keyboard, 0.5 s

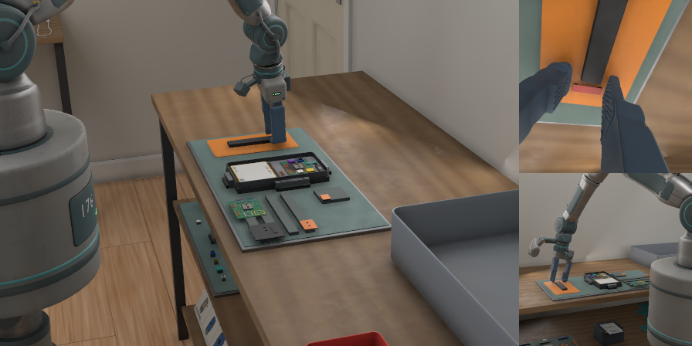R 5 671 1851, 4 98 21, -24 -20 95, 38. Base. Camera 706, -1 39 92, 100 4 0

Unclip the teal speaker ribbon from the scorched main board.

> d6 r20 s16 k3 j2 x15
